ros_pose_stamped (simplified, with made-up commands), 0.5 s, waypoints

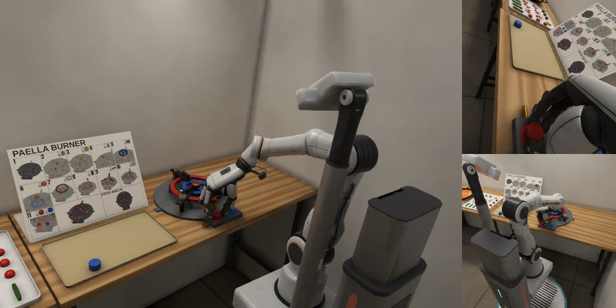R 420 108 41, -1 2 -100, 42 91 1, 21, tips 19 47 175, 37 90 177, 8 87 175, -14 61 80, -31 60 72. Base. Camera -480 796 760, 72 -57 -39, -58 -81 12
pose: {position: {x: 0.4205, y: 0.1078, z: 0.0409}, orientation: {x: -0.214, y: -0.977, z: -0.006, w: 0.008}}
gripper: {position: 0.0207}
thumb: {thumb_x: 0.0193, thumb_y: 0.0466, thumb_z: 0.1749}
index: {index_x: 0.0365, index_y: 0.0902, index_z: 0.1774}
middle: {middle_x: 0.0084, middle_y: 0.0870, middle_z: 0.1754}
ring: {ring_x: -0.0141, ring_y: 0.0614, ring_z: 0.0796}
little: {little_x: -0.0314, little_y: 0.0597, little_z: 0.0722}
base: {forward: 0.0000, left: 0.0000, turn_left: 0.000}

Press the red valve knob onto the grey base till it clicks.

pose: {position: {x: 0.4205, y: 0.1078, z: 0.0429}, orientation: {x: -0.213, y: -0.977, z: -0.004, w: 0.009}}
gripper: {position: 0.0230}
thumb: {thumb_x: 0.0191, thumb_y: 0.0448, thumb_z: 0.1752}
index: {index_x: 0.0364, index_y: 0.0922, index_z: 0.1777}
middle: {middle_x: 0.0084, middle_y: 0.0885, middle_z: 0.1757}
ring: {ring_x: -0.0149, ring_y: 0.0610, ring_z: 0.0796}
little: {little_x: -0.0303, little_y: 0.0592, little_z: 0.0730}
base: {forward: 0.0007, left: -0.0003, turn_left: -0.001}
